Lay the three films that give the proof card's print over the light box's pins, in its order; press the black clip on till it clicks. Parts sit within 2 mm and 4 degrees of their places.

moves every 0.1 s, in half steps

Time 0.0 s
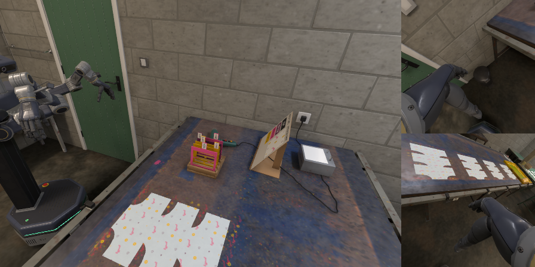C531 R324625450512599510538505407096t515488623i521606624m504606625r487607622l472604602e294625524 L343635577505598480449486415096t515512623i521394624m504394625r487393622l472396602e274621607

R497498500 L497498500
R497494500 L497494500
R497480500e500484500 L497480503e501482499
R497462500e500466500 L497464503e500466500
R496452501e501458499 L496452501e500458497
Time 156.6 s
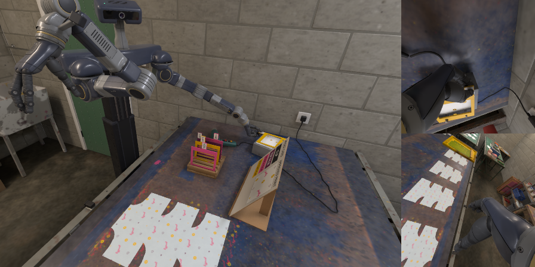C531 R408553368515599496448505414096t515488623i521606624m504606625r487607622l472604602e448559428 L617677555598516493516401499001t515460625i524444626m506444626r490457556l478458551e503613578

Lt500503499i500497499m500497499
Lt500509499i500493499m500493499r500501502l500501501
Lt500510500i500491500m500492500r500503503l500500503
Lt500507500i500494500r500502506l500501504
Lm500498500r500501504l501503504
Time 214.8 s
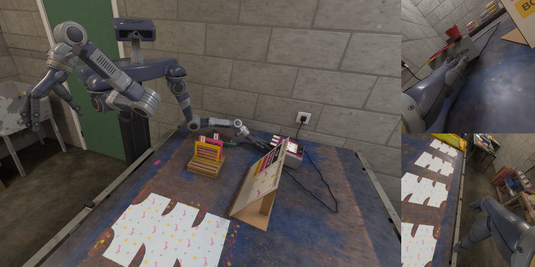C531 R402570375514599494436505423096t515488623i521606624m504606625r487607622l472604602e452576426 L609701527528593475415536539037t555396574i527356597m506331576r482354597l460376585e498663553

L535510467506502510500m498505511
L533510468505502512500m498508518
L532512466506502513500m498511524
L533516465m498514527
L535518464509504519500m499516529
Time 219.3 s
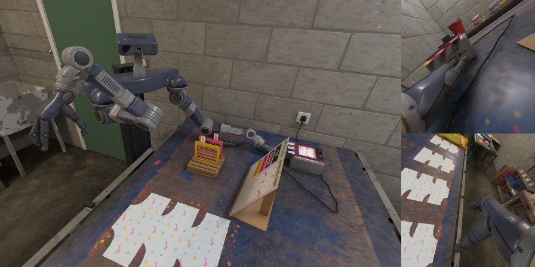C531 R403585374514599494436505424096t515488623i521606624m504606625r487607622l472604602e452591426 L631705508530593478411535530031t555396574i527356597m506345600r482355597l460376585e518666547

L511486498m497490482
L519484494m497491484
L526484490500498500500m497492486
L532486485500496500500m496493487
L536490484501496501500m496493488
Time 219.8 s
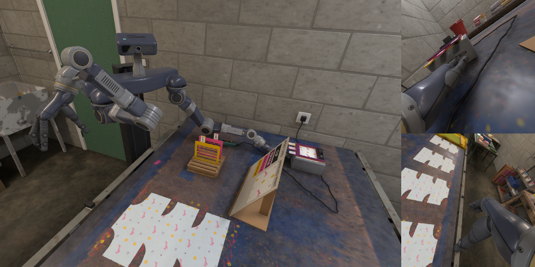C531 R403585374514599494436505424096t515488623i521606624m504606625r487607622l472604602e452591426 L633705507532592478412537528030t555396574i527357597m506346602r482355597l460376585e520665546

L536492484502496506500m495494488
L538492485502496506500m495492485
L539496484
L539502484504498510500m495490484
L538500482m496488485
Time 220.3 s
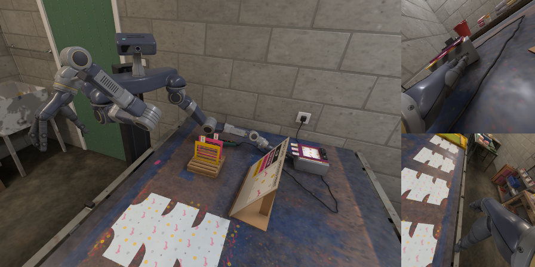C531 R402585374514599494436505423096t515488623i521606624m504606625r487607622l472604602e452592426 L639704504536591479412540524026t555396574i527357597m504354604r482355597l460376585e524661542

L538500482503498513500m497484482
L538500482503498513500m498480479
L536498484505498512500m500477477
L528496486m500476475
L522492491m501478477
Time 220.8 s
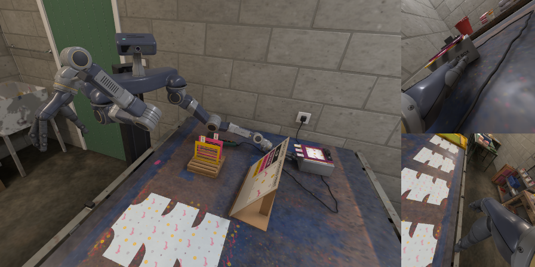C531 R402585374514599494436505424096t515488623i521606624m504606625r487607622l472604602e452592426 L644705501535592481410539521027t555396574i527357597m502351603r482355597l460376585e530654537

Lm502483479
Lm502485478
L510484496m502487480
hold
Lm502489483
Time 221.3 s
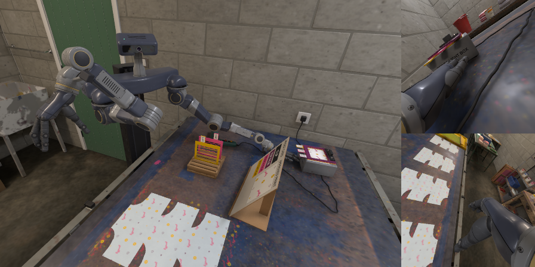C531 R403585374514599494436505424096t515488623i521606624m504606625r487607622l472604602e452591426 L645706501533593481409536521031t555396574i527357597m503344597r482355597l460376585e532652536

Lm502490485
L504482502503504503500m502491487
L498480510508510501500m502491488
L492480518514514498500m502492489
L485482522517514498500m502495492
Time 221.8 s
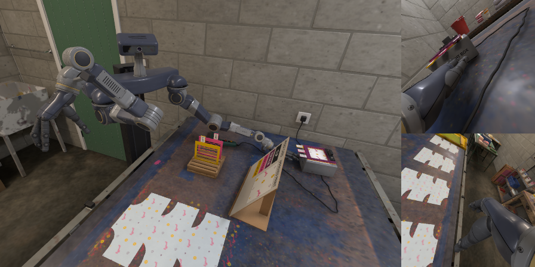C531 R404585374514599494436505424096t515488623i521606624m504606625r487607622l472604602e452591426 L645704503533593485411536528035t555396574i527357597m505337588r482355597l460376585e530654539

L479490527517514498500m501504506
L477490528516514497500m499509514
L480490526516516497500m499508512
L482490524517516495500m499507509
L482488524516514494500
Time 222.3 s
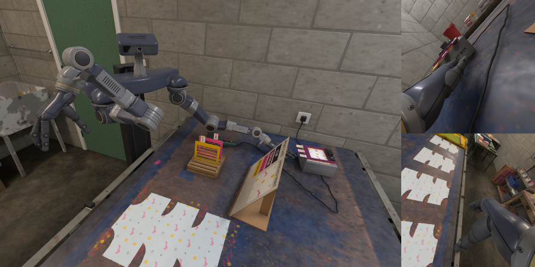C531 R404585374514599494436505424096t515488623i521606624m504606625r487607622l472604602e452591426 L640701510535594495418533546030t555396574i527357597m505345600r482355597l460376585e526659546

L479484524514514495500
L479466521510520496500
L478434514501526499500
L477408507493530501500l499499499
L477398501489532502500
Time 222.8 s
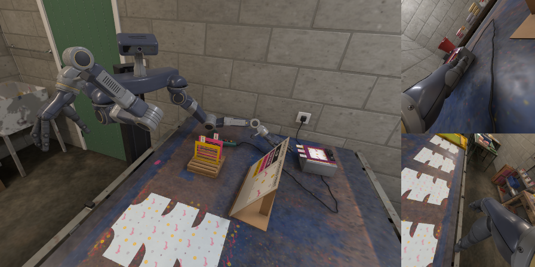C531 R404585374514599494436505424096t515488623i521606624m504606625r487607622l472604602e452591426 L634688515537593493430533564029t555396574i527357597m505347602r482355597l460376584e524660554

L480406499489530502500
L486424496491524502500
L492450497494516502500
L494476500
L496492501499502501500
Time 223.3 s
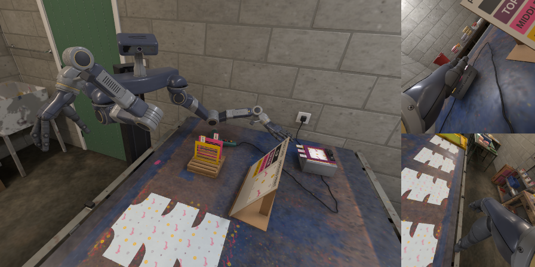C531 R404585374514599494436505424096t515488623i521606624m504606625r487607622l472604602e452591426 L631672514533592480443536574029t555396574i527357597m505347602r482355597l460376583e528654557

hold
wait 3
L499498499
hold
hold
L499498501
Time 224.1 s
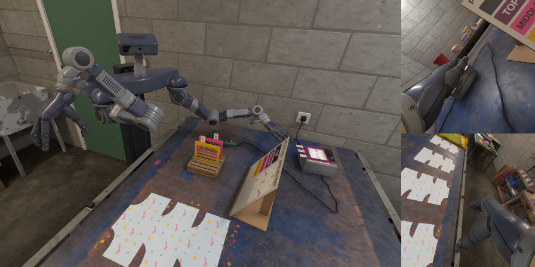C531 R404585374514599494436505424096t515488623i521606624m504606625r487607622l472604602e452591426 L631672514532592480443536574029t555396574i527357597m505347602r482355597l460376584e529653557

hold
hold
Le500492516
Le502484533
Le503476540
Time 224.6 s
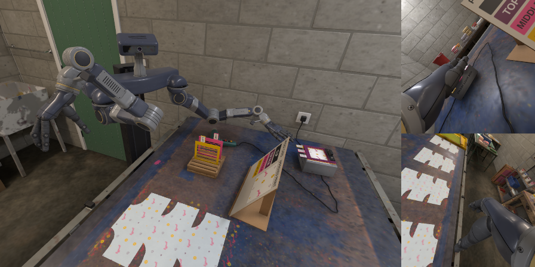C531 R404585374514599494436505424096t515488623i521606624m504606625r487607622l472604602e452591426 L631672514532592480443536574029t555396574i527357597m505347602r482355597l460376583e529651561

L497496500e505470541
Le505468539
Le505466536
Le507464532
Le507460529
